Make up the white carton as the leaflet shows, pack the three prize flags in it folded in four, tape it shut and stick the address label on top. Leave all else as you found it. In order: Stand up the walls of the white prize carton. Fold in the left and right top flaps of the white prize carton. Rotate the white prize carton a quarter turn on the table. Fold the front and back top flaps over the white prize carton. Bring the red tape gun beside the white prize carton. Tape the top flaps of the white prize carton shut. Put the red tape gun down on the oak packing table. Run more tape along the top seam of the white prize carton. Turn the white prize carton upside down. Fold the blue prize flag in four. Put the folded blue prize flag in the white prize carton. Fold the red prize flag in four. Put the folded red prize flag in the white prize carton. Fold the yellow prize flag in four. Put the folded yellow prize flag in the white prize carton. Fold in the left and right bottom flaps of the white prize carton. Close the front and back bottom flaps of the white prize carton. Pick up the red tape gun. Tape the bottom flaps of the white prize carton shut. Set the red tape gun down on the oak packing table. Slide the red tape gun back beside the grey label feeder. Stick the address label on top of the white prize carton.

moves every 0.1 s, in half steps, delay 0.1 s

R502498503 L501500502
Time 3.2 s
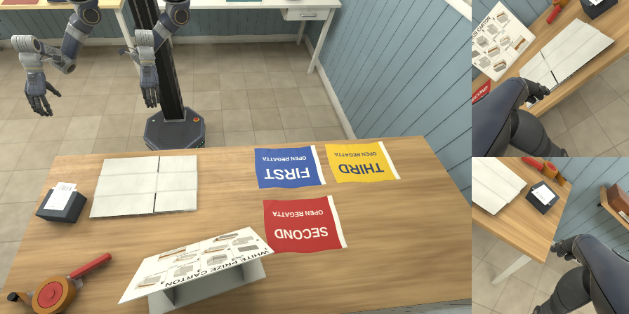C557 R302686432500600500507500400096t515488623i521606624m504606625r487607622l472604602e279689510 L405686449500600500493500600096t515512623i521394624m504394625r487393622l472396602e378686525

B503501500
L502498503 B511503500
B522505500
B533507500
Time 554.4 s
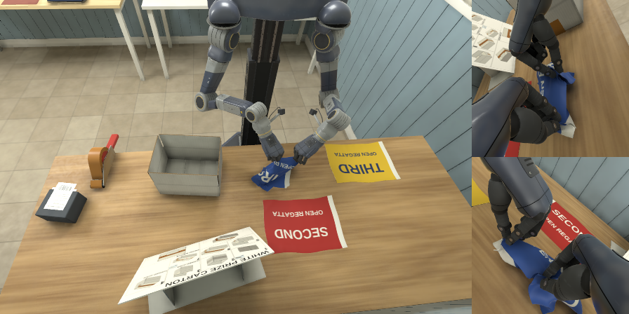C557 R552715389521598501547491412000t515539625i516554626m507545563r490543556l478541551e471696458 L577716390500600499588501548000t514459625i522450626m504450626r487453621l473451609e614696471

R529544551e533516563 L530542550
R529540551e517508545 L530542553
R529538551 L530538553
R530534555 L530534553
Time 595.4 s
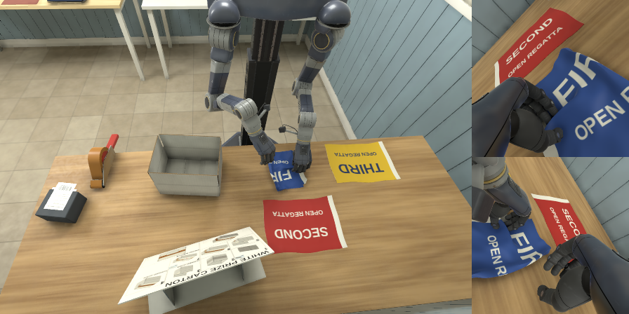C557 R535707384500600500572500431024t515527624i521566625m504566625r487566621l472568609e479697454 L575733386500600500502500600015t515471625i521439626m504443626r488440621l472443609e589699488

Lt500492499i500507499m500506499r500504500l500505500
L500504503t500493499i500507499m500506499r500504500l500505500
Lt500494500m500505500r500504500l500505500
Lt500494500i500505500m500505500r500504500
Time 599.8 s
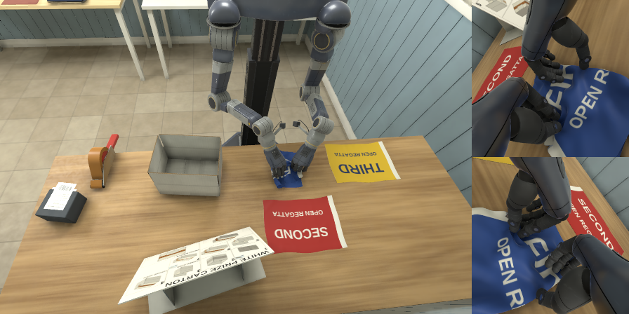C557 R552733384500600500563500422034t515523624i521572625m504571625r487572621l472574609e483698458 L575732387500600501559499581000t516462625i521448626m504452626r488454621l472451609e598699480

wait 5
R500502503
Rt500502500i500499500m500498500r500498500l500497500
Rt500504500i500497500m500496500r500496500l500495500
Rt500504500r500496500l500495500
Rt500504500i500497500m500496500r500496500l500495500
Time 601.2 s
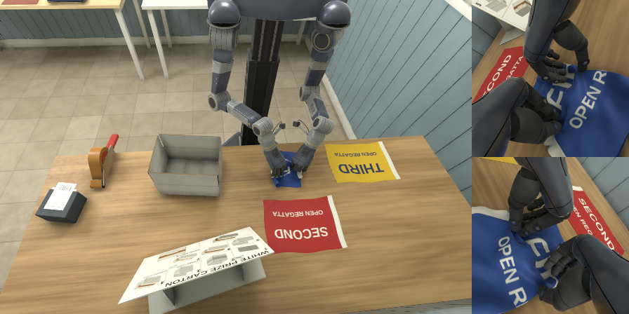C557 R552733384500600500563500422023t515528624i521567625m504565625r487565621l472565609e483698459 L575732387500600501559499581000t516462625i521448626m504452626r488454621l472451609e598699480

Rt500504500i500497500m500496500r500496500l500495500
Rt500504500i500496500m500496500r500496500l500495500
Rt500504500m500496500r500496500l500495500
Rt499504500i500496500m500496500r500496500l500495500
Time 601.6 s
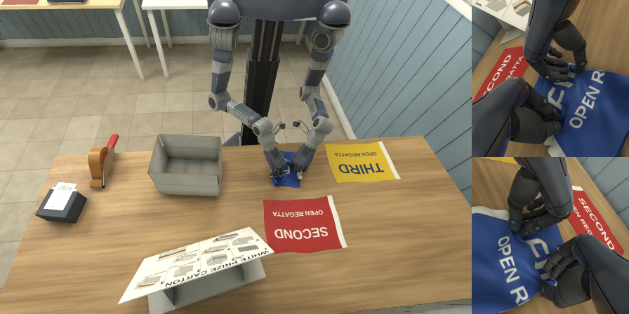C557 R552733384500600500563500422014t516533624i521563625m504560625r487560621l472558609e483698459 L575732387500600501559499581000t516462625i521448626m504452626r488454621l472451609e598699480

Rt499504500i500496500m500496500r500495500l500495500
Rt500505500i500496500m500495500r500495500l500495500
Rt500505500i500496500m500495500r500495500l500495500
Rt500506500i500496500m500495500r500495500
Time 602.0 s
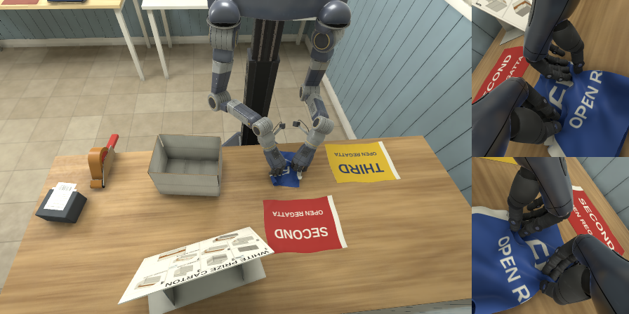C557 R552733384500600500563500422005t515537625i521559625m504555625r487554621l472552609e483698459 L575732387500600501559499581000t516462625i521448626m504452626r488454621l472451609e598699480

Rt500506500i500496500m500495500r500495500
Rt500508499i500495500m500494500r500496500
R500502503t500504499i500495500m500496499
R500502503t500503498i500493499m500499498
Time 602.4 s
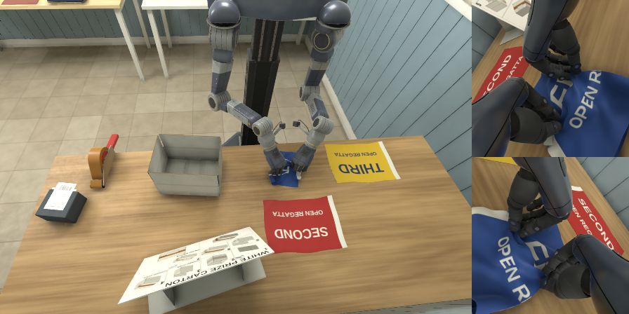C557 R552733384500600500563500422000t515539626i521556626m504552627r487548622l472549609e483698459 L575732387500600501559499581000t516462625i521448626m504452626r488454621l472451609e598699480

R500502503i500492498
Rt500508498i500496499m500496499
Rt501514496i499495498m501494499
Rt501520494i499493497m501493498
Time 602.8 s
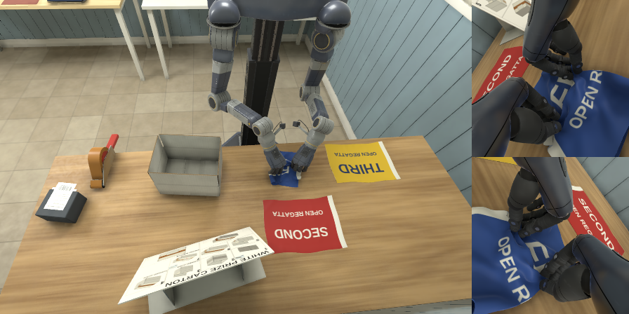C557 R552733384500600500563500422000t515537626i522552626m503552626r487547622l472549609e483698459 L575732387500600501559499581000t516462625i521448626m504452626r488454621l472451609e598699480

Rt501521493i499491496
hold
hold
R500488503 L501488502
R497474502500498500500 L503474500
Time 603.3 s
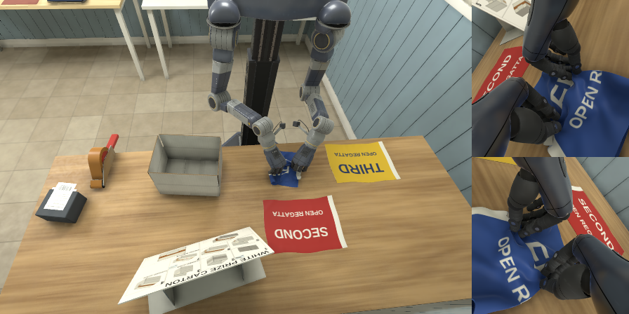C557 R552733384500600500563500422000t515538626i522553626m504551627r487547622l472549609e483698459 L575732387500600501559499581000t516462625i521448626m504452626r488454621l472451609e598699480

R498466501500496500500 L503468500
R498466501 L501468502
R497466502500496500500 L501470502
R497466502 L503470500
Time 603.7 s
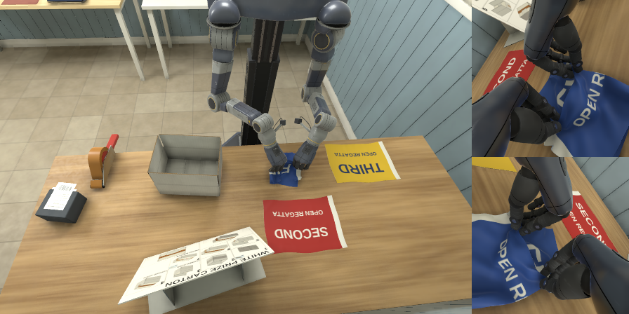C557 R552726384500600500564500423000t515538626i522553626m504552627r487547622l472549609e483698457 L576726386500600501559499581000t516462625i521448626m504452626r488454621l472451609e601699478

R497466502498498501500 L504470502
R497468502500496500500 L504472502
R498480501500498500500 L501482502
hold
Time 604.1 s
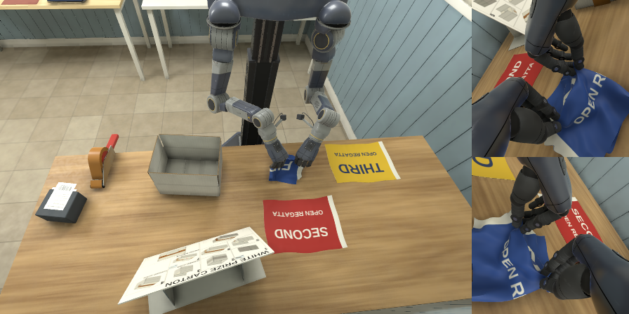C557 R551719384500600500567500425000t515539626i522553626m504552627r487547622l472549609e482697454 L577720386500600501559499581000t516462625i521448626m504452626r488454621l472451609e604699475

hold
hold
R498488501500498500500 L500488503
R498478501 L501478502
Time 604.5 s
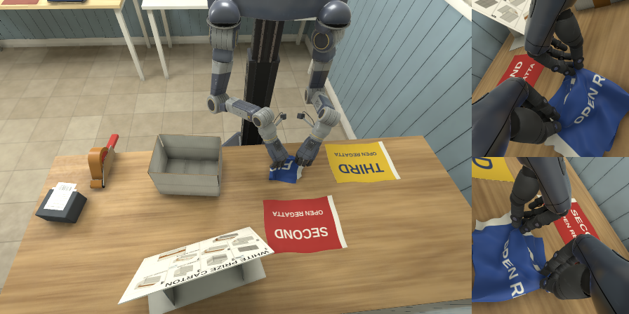C557 R551718384500600500567500425000t515539626i522553626m504552627r487547622l472549609e482697453 L577719386500600501559499581000t516462625i521448626m504452626r488454621l472451609e604699475

R498474501500498500500 L501476502
R498474501500496500500 L500476503e522496486
R498474501500496500500 L501474502
R498478504 L501476502
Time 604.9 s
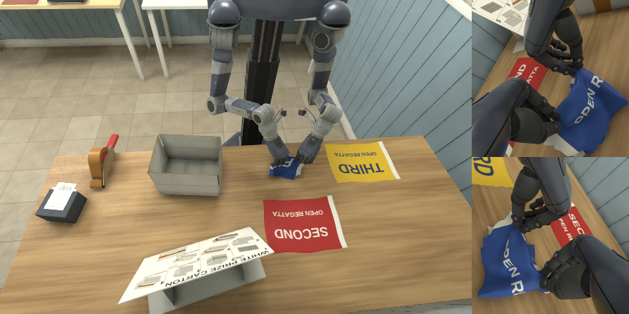C557 R551713384500600500568500427000t515539626i522553626m504552627r487547622l472549609e482696450 L577713386500600501559499581000t516462625i521448626m504452626r488454621l472451609e607698472

R500486503500498500500 L498484501
R498494501 L500494503500502500500
hold
hold
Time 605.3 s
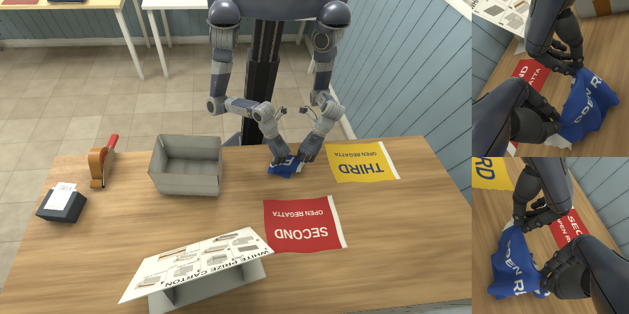C557 R551710384500600500569500428000t515539626i522553626m504552627r487547622l472549609e482695448 L577711386500600501559499580000t516462625i521448626m504452626r488454621l472451609e609697470

hold
hold
hold
hold
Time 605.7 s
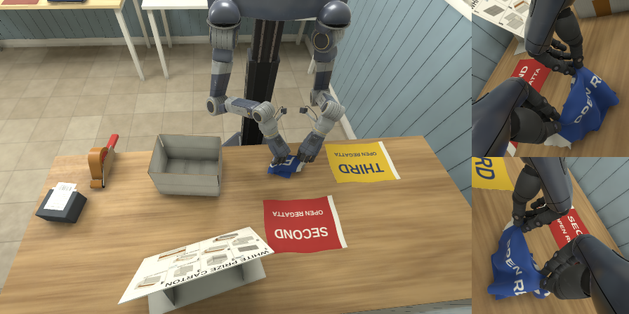C557 R551710384500600500569500428000t515539626i522553626m504552627r487547622l472549609e482695448 L577711386500600501559499580000t516462625i521448626m504452626r488454621l472451609e609697470

R508516504 L510516503
R518532504 L520534503
R524538505 L524538502
R525538503 L525536503
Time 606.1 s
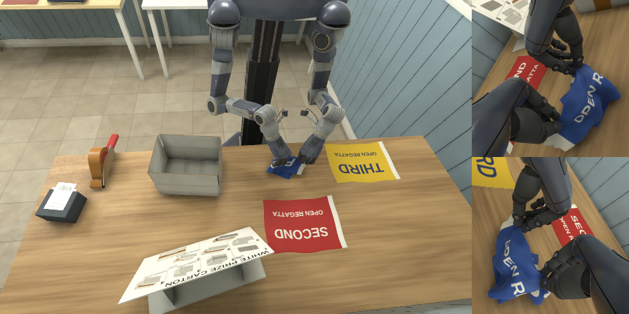C557 R554715384500600500569501428000t515539626i522553626m504552627r487547622l472549609e482696449 L580716386500600501559499580000t516462625i521448626m504452626r488454621l472451609e607698473

R525536503 L528534504
R528532504 L528532504
R528532504 L531532504
R530532503 L531532504
